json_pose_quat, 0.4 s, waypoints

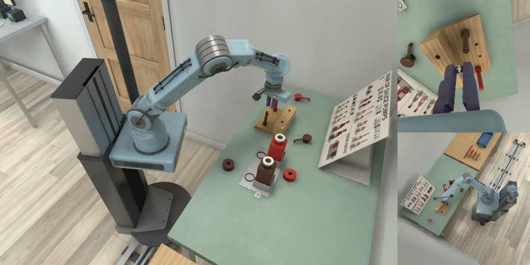R 572 166 153, 0 0 -100, -83 55 0, 11. Base. Camera 434 -776 925, -14 68 -72, 99 15 -4
{"arm": {"position": [0.572, 0.166, 0.153], "rotation": [0.002, -0.473, 0.881, 0.001], "gripper": 0.011}, "base": [0.000, 0.000, 0.000]}

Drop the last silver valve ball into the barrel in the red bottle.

{"arm": {"position": [0.593, 0.030, 0.174], "rotation": [-0.001, -0.285, 0.958, 0.001], "gripper": 0.007}}
